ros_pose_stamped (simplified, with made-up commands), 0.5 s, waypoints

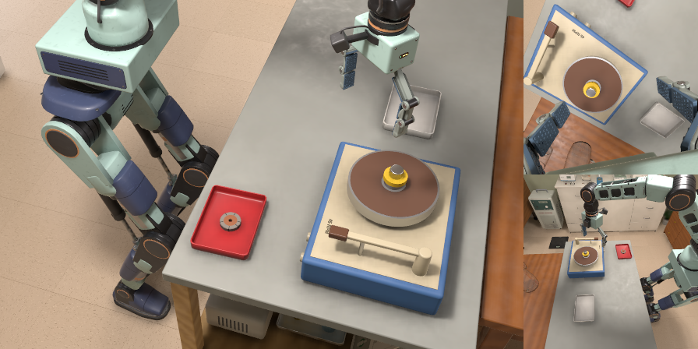R 614 -144 1052, 1 0 -100, -76 65 -1, 138. Base. Camera 667 -1010 1822, -19 64 -75, 95 30 1
pose: {position: {x: 0.6137, y: -0.1443, z: 1.0524}, orientation: {x: -0.419, y: 0.908, z: -0.002, w: 0.004}}
gripper: {position: 0.1380}
base: {forward: 0.0000, left: 0.0000, turn_left: 0.000}

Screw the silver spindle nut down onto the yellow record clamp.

pose: {position: {x: 0.6143, y: -0.1454, z: 1.0501}, orientation: {x: -0.419, y: 0.908, z: -0.001, w: 0.002}}
base: {forward: -0.0001, left: -0.0001, turn_left: 0.000}
